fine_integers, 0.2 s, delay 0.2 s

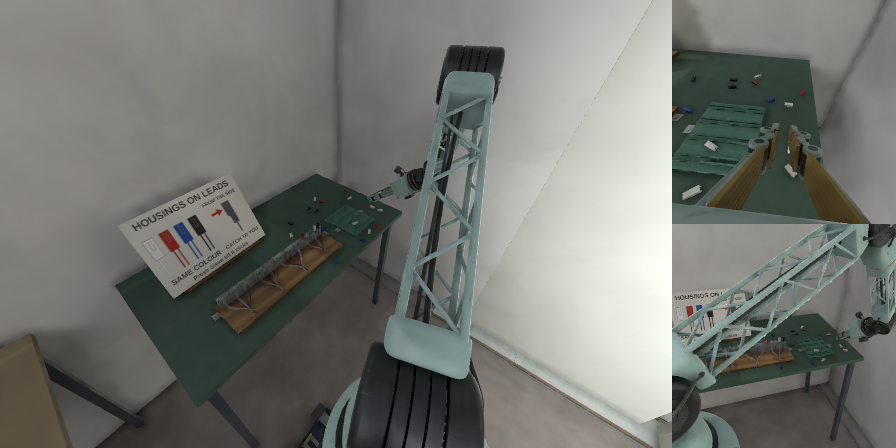R 590 -800 78, 75 3 -66, -1 -100 -6, 19. Camera 35 144 820, 49 -58 -65, -76 -64 0
58996,-79974,7818,-28204,457,-12678,1898

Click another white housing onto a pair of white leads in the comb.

58476,-81536,5332,-28042,645,-14528,1897
